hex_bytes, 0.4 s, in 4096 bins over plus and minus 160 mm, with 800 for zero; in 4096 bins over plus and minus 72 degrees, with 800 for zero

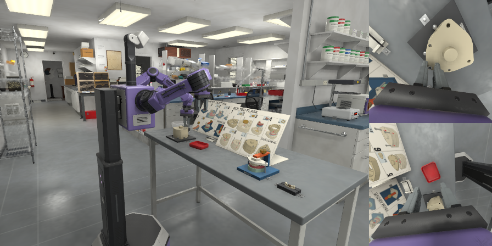R 113 210 1358, 0 100 0, -84 0 -55, 50. L 21 376 1609, 0 100 0, -96 0 26, 17. Base. Camera 471, 0 22 98, 100 -1 0

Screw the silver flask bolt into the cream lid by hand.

80080080080080080077A7F97F47FE801802688D10800800800
